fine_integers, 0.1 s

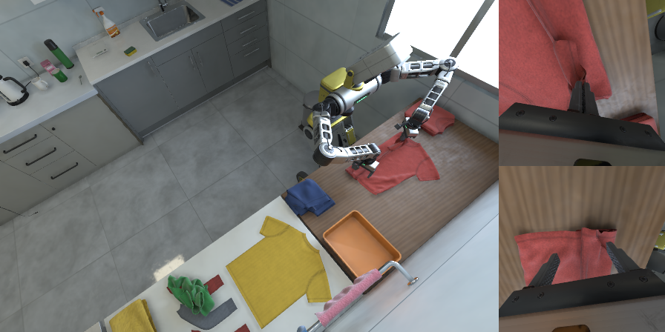R 354 -164 66, -1 -1 -100, -98 -22 1, 88. L 342 179 75, -4 0 -100, -77 64 4, 2. Base. Camera 651 -923 1345, -49 18 -86, 55 82 -14
35443,-16364,6605,24424,-19606,-25,8803,34185,17901,7518,13254,-28055,-341,241,0,0,0

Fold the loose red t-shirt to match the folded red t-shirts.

36086,-16357,7130,25629,-18007,-10,8403,35654,17849,7978,14803,-26802,-736,0,-11,0,0
